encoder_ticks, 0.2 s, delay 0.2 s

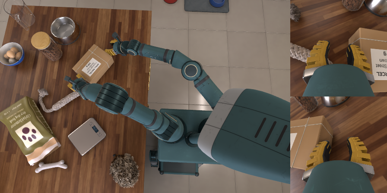R joints -35 92 44 43 122 -22 6, 530 508 63, 25 79 -56, 91 -39 -13, 43. L joints 54 13 -15 119 151 20 16, 305 689 69, 46 59 -66, 80 -59 3, 44. Torso joints 96. Camera -26 271 1149, 23 1 -97, 5 -100 0
1648,3091,2543,2536,3435,1799,2117,43,2658,2201,1875,3400,3761,2277,2232,44,96

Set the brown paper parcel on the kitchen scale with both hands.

1638,3055,2566,2532,3442,1755,2116,43,2663,2137,1902,3391,3702,2204,2288,44,96
